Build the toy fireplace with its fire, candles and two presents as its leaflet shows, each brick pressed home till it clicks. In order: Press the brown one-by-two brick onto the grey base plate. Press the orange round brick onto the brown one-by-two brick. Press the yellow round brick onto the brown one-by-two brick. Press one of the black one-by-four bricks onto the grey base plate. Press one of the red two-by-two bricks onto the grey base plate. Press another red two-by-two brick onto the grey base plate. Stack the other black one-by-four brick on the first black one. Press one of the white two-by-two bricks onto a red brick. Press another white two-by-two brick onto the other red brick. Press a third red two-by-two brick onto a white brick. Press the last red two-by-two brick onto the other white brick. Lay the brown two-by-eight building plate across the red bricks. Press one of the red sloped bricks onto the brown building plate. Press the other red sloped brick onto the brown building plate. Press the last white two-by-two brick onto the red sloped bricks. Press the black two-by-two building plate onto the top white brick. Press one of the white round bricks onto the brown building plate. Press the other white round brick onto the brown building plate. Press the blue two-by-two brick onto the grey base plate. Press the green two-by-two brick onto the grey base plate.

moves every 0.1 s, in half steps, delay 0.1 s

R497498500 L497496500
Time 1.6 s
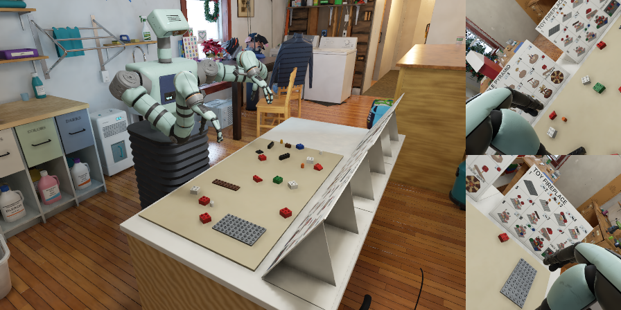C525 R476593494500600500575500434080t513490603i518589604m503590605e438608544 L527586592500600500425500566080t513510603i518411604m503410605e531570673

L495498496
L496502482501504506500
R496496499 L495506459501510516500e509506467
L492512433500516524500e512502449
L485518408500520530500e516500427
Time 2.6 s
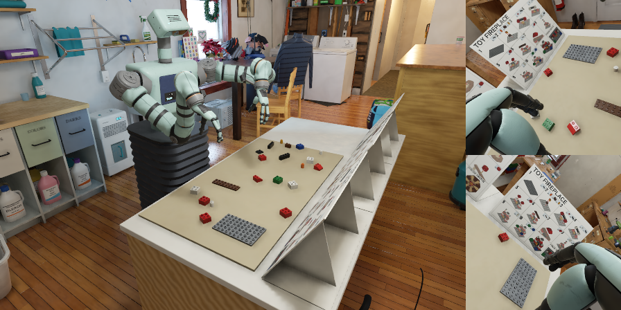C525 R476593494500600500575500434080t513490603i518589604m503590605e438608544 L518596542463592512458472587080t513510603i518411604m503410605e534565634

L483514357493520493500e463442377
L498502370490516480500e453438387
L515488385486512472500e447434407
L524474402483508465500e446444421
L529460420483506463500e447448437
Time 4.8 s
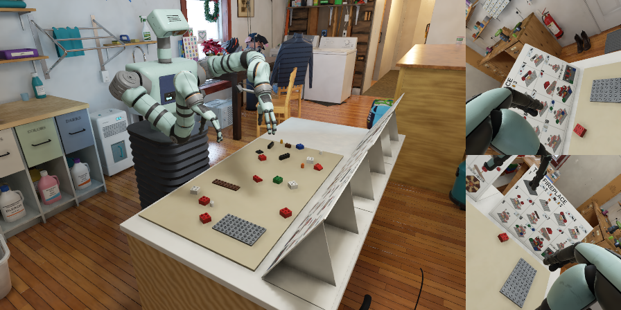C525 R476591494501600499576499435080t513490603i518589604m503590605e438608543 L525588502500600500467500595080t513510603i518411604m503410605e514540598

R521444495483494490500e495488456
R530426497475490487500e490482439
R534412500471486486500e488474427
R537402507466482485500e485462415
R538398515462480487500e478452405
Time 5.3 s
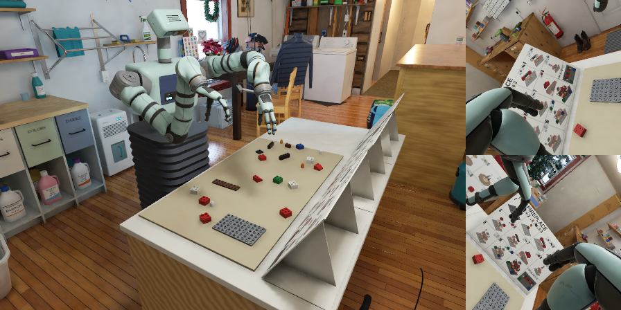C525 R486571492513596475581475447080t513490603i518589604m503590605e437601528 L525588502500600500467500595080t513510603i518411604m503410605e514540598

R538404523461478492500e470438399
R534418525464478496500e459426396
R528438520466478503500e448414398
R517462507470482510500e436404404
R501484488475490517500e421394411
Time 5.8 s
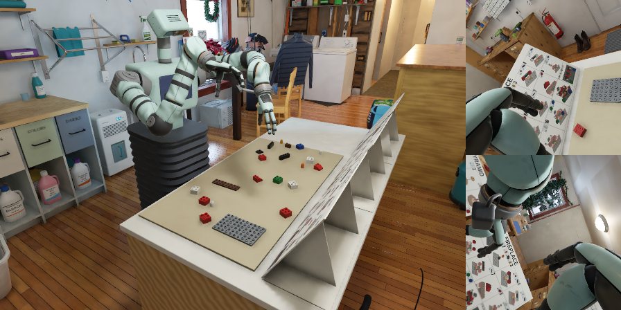C525 R495551496518582446589463474080t513490603i518589604m503590605e425579501 L525588502500600500467500595080t513510603i518411604m503410605e514540598

R484502464485498521500e409388424
R463516436495508524500e396390439
R437522410505518521500e388394456
R411524391513528517500e375402471
R388520382519536511500e372410489 Le498506496
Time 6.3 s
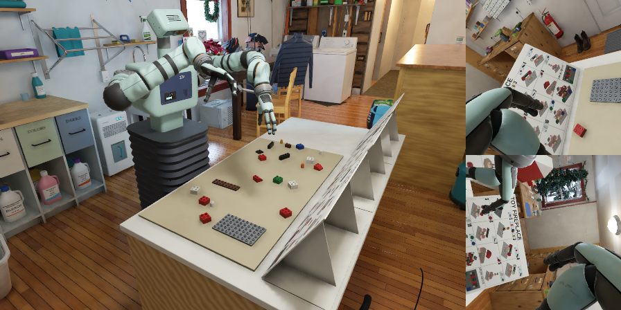C525 R481557475495582443591480464080t513490603i518589604m503590605e396549486 L525588502500600500467500595080t513510603i518411604m503410605e514541598

R367518384526542504500e373426504
R353516393530548497500e374440517
R347516404530550490500e384456527
R348514420532548483500e391468535
R357516438530546480500e404482537
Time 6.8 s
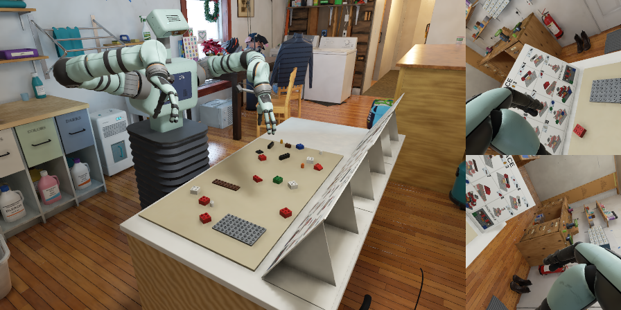C525 R440563447482595474565492425080t513490603i518589604m503590605e361534492 L525588502500600501468500595080t513510603i518411604m503410605e514541598

R370518455525542479500e416492538
R386518469522538479500e431500534
R408516480520532480500e444506529
R429512488515524483500
R452510495508516489500 L499498504
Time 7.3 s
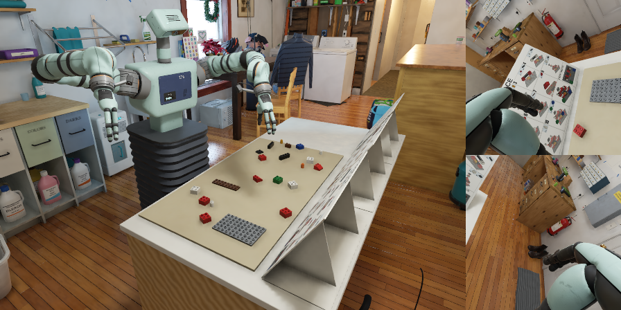C525 R412569439497600498536499407080t513490603i518589604m503590605e342534502 L525588502500600500467500595080t513510603i518411604m503410605e514541598

R476504500505508494500
hold
R500496503500502500500
hold
hold
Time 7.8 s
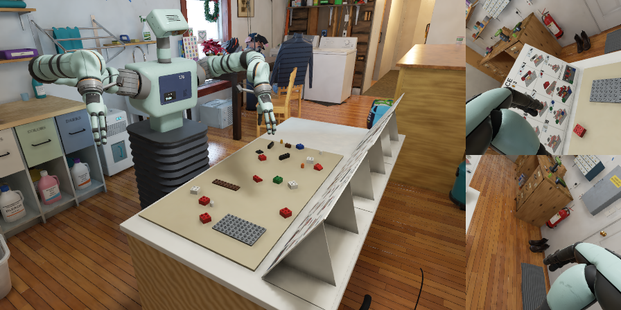C525 R409570439500600500532500405080t513490603i518589604m503590605e340534503 L525588502500600501467500595080t513510603i518411604m503410605e514541598

hold
hold
R499494504
R500492507
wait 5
Li501500500m501500500
Li502500500
Lm502500500
hold
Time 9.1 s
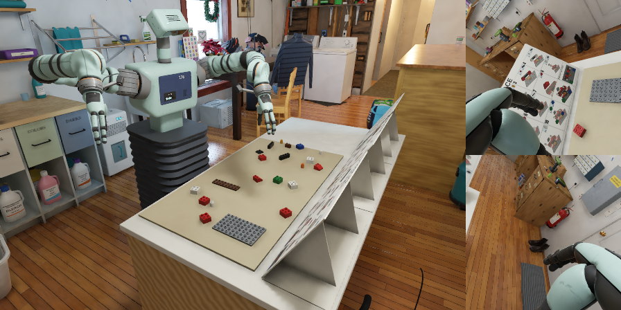C525 R409569439500600500532500405080t513490603i518589604m503590605e339534503 L525588502500600501467500595080t513510603i520411604m505410605e514541598

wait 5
Ri501500500m501500500
Ri502500500
Rm502500500
hold
hold
hold
hold
R499498504 L499498504
R500504503e504508498 L499506504e504518498
R500514503e505520496 L500516503e510538497
R502524501e505532496 L502528501e512550497
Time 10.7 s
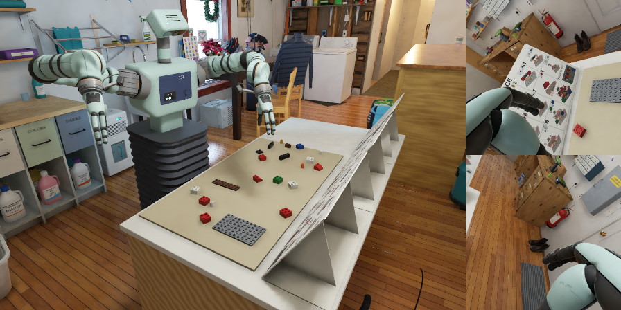C525 R409571439500600500532500405080t513490603i520589604m506590605e340536503 L525590502500600500468500595080t513510603i520411604m506410605e515545598

R502534501502500501500e505540496 L502536501e517556497
R500544503e505542496 L500544503499500502500e520562497
R500548503e504540498 L500548503e520562497
R500542503e504538498 L499544504500500500500e516558495
R499534504e504538498 L499536504e514550495
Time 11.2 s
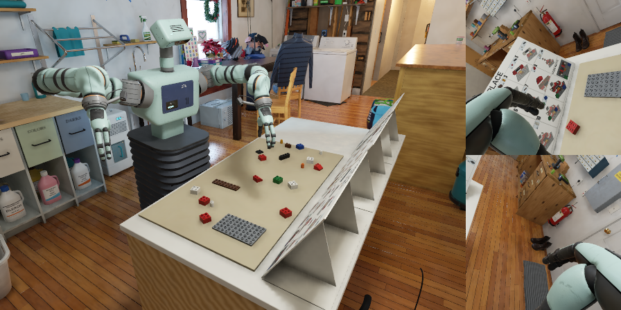C525 R409584439499600501532501405080t513490603i520589604m506590605e340547503 L525603501499600501468499595080t513510603i520411604m506410605e521561598

R499532504e506536499 L499534504e514548495
R500532503e506536499 L499532504e515546493
R500536503e507538497 L500536503e515550493
R500534503e506536499 L500536503e515550493
R500532503e507534500 L500534503e515546493
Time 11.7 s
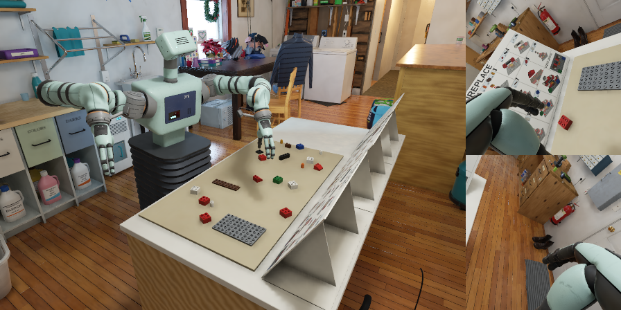C525 R409594439500600501532501405080t513490603i520589604m506590605e340557504 L525614501500600501467499595080t513510603i520411604m506410605e526574598

R499536504e507534500 L499536504502500501500e516548492
R499536504e507536500 L498536503e517550493
R499534502e509536501 L500536503e517552493
R499536502e509534501 L500536503e519552494
R499536504e510532503 L498536503e519552494
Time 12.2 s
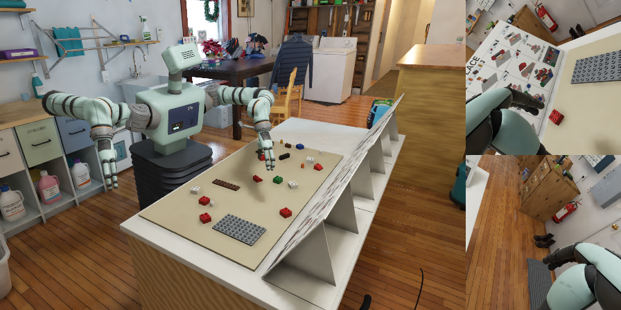C525 R409606439500600501532501405080t513490603i520589604m506590605e342566505 L525625501499600501467498595080t513510603i520411604m506410605e531587597

R499536504e512530504 L498536503e519552494
R498538503e514530505 L499538504e520554492
R498536503e514528508 L499536504e520554492
R499534504e516526509 L499534504e520554492
R498532503e517524510 L498530503498500499500e519552491
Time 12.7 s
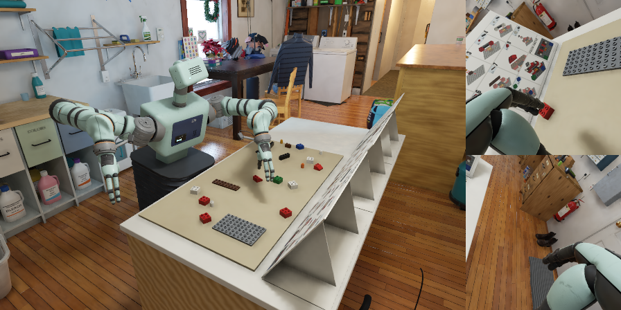C525 R409617439500600501532501405080t513490603i520589604m506590605e344573509 L525636502499600501468499595080t513510603i520411604m506410605e537601595

R496526505e518522513 L498526503e519548491
R496518505e518522516 L498516503e517542490
R496508505498500499500e518512513 L496506505e511530491
R498498506e513498507 L499496504
Re507492497 L499492504498500499500
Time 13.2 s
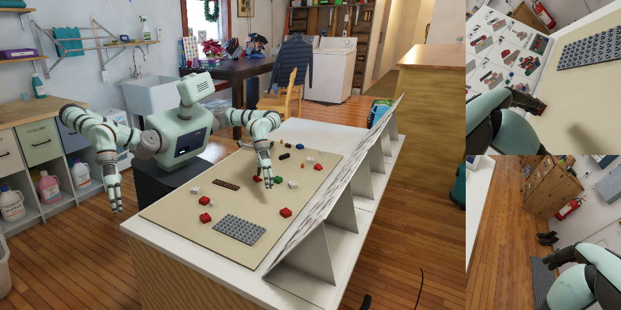C525 R409623439500600500532500405080t513490603i520589604m506590605e348577515 L525642502500600500467499595080t513510603i520411604m506410605e541610594

L496498505
R499500502
hold
L504502505t500497501i500506501m500503500
L513500527500492500500t500492501i500512501m500509500
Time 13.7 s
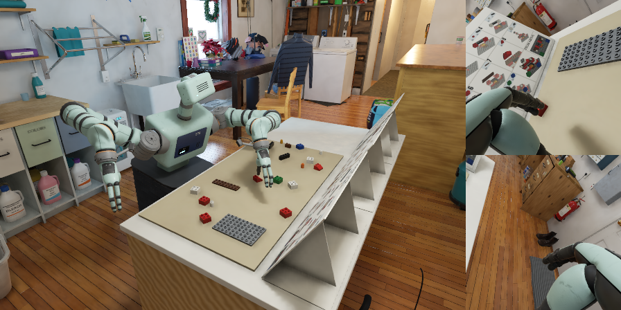C525 R409623439500600500532500405080t513490603i520589604m506590605e348576515 L525641502500600500467500595080t513510603i520411604m506411605e541610594

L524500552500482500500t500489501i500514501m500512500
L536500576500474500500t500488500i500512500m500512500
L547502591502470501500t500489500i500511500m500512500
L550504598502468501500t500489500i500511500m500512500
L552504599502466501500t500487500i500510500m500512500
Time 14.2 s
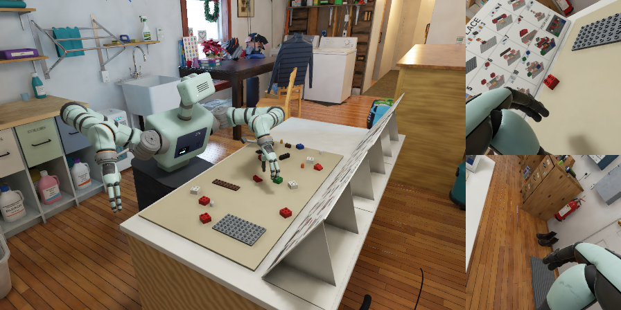C525 R409622440500600500532500405080t513490603i520589604m506590605e348576515 L534642520500600499448501586052t513494605i520431606m506428605e549607613

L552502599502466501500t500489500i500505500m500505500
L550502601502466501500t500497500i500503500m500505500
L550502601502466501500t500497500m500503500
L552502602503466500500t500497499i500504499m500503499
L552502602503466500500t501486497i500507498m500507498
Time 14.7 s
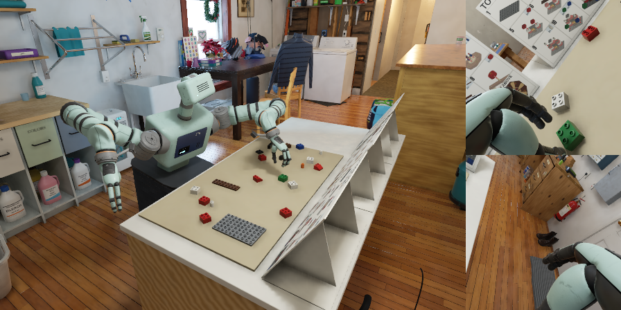C525 R409623439500600500532500405080t513490603i520589604m506590605e348576515 L548643547500600499424501565033t513484605i520439606m505438605e551603637

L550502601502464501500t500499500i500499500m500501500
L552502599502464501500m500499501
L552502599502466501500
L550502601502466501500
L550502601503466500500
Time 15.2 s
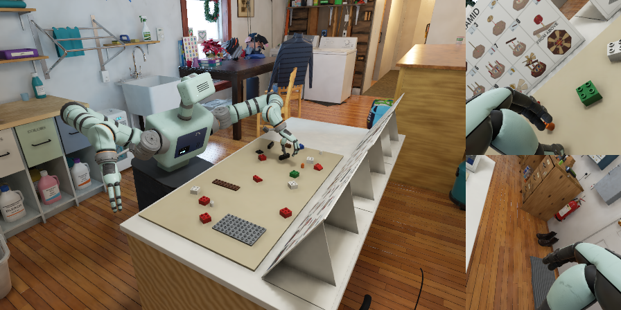C525 R409623440500600500532500405080t513490603i520589604m506590605e348576514 L563644574500600499407500537029t513481604i520439605m505439605e545601661

L550502601503466500500
L552502599502466501500
L552502599500466500500
L550502598501466498500
L549502600503464500500
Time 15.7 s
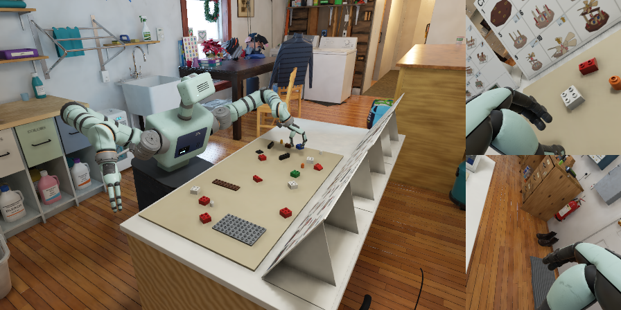C525 R409622440500600500532500405080t513490603i520589604m506590605e348576514 L579646604500600499400500502030t513482604i520439605m505439605e535598678

L549500600502466501500
L550500598500466500500
L550502598501466498500
L550502598501466498500
L548502597501466498500
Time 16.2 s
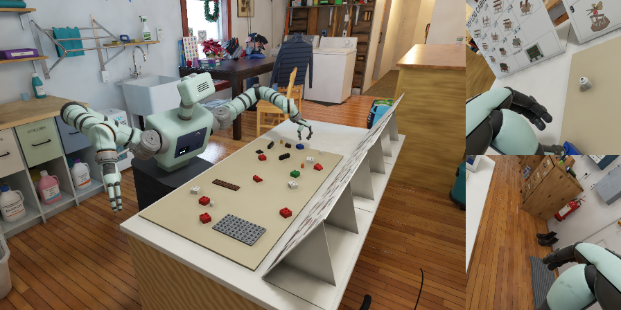C525 R409623440500600500532500405080t513490603i520589604m506590605e348576514 L592647628499600499404499472030t513482604i520439605m505439605e527596686

L548500597501466498500
L548500597501466498500
L548502594501468498500e506510499
L542502585501472498500
L531500562501478498500
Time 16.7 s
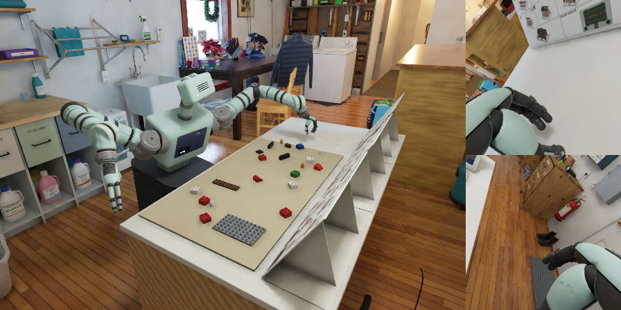C525 R409623440500600500532500405080t513490603i520589604m506590605e348576514 L605648655500600499418499443030t513482604i520439605m505439605e526596687

L519498541503486500500
L510498520
L502498504500498500500
hold
hold
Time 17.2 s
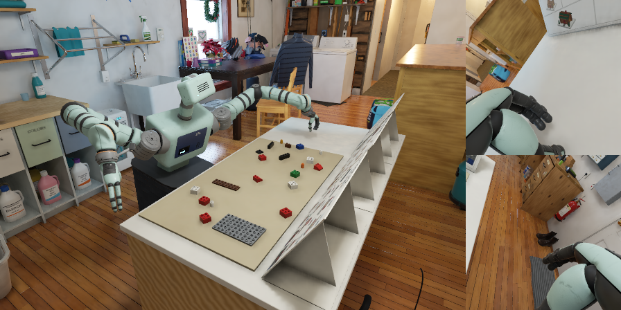C525 R409622440500600500532500405080t513490603i520589604m506590605e348576514 L610648663499600499423499436030t513482604i520439605m505439605e527597686

hold
hold
L498496499
L500496497
hold
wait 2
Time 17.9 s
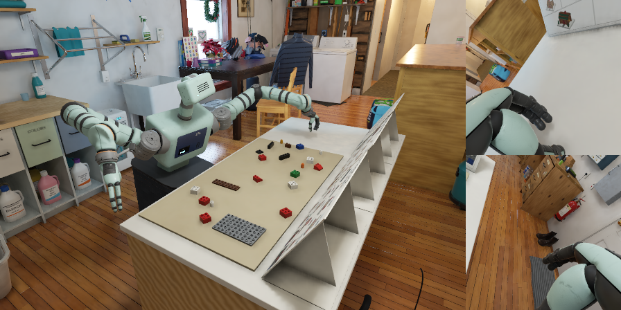C525 R409623440500600500532500405080t513490603i520589604m506590605e348576514 L610648662499600499423499436030t513482604i520439605m505439605e527597686

B500497501
B501488503
B503476506
L493490493501500498500 B504465510
B505455512
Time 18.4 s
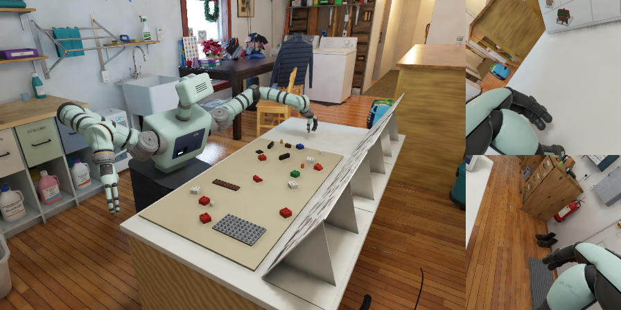C525 R407622432500600500534500406080t513490603i520589604m506590605e344576505 L604649658499600499424499435030t513482604i520439605m505439605e520597680

B506447514
B506441516
B507438517
B507437517
B507438517
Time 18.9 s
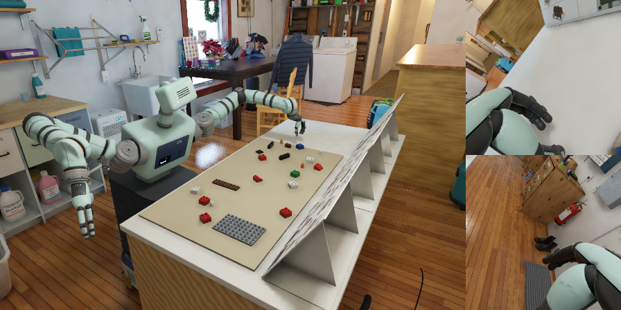C525 R399622404500600500539500408080t513490603i520589604m506590605e333576474 L582648642500600499429499430030t513482604i520439605m505439605e497597659

B507442516
B506448514
B504456512
B503466509
B503477506
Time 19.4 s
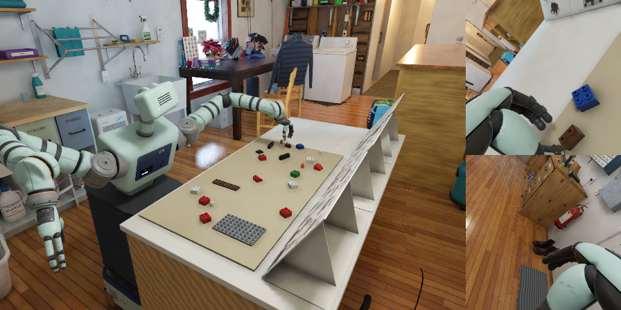C525 R394623381500600500544500410080t513490603i520589604m506590605e325576448 L565647628500600500432500427030t513482604i520439605m505439605e480597641

B501489503
hold
L500502507
hold
hold
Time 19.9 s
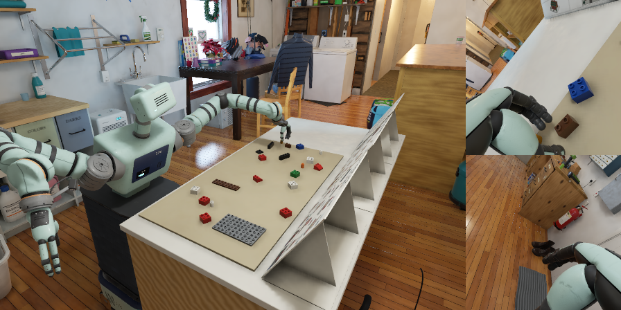C525 R395622380500600500544500410080t513490603i520589604m506590605e324576445 L563648628500600499433499426030t513482604i520439605m505439605e478597640

hold
hold
hold
L511508508
L524520515
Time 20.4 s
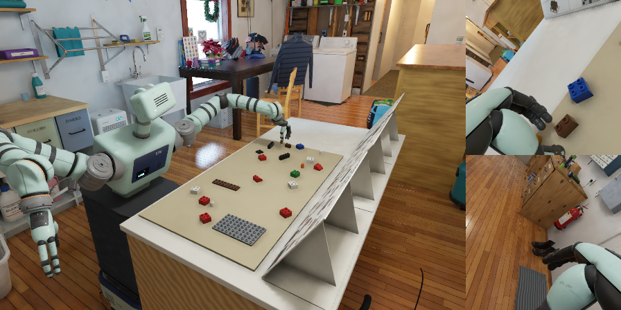C525 R394622380500600500544500410080t513490603i520589604m506590605e324576445 L565650628500600499433499426030t513482604i520439605m505439605e479597639

L524528518
L519532514501498498500t500497500i500503500m500503500
L510528507t500495500i500505500m500505500
L500524503t500495500i500505500m500505500
L497512500t500495500i500505500m500505500
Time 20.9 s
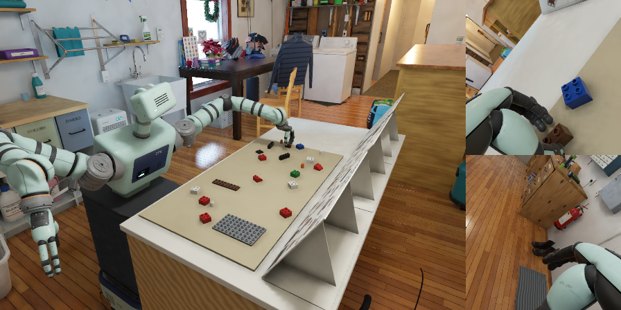C525 R395622380500600500544500410080t513490603i520589604m506590605e324576445 L569658630500600500433500425022t513478604i520443605m505443605e483599637

Lt500496500i500505500m500505500
Lt500496500i500505500m500505500
Lt500496500i500505500m500505500
Lt500501500i500506500m500506500
Lt500495499i500503499m500503499
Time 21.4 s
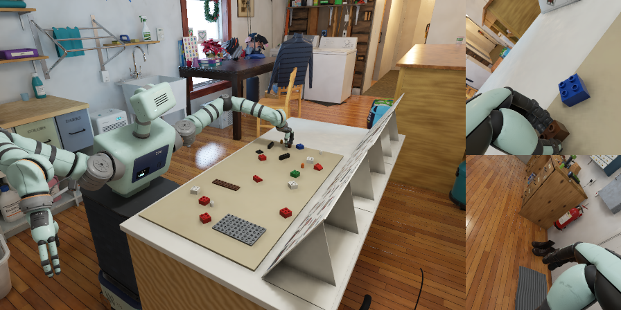C525 R394623380500600500544500410080t513490603i520589604m506590605e324576445 L569658630500600500433500426013t513475605i520449606m506450606e483599637

Lt501485495i499506498m499505497
Lt502475490i498508496m499508495
L499492502t503475490i498510496m499510495
L497472500t503476490i498512495m499512494
L495450494500502500500
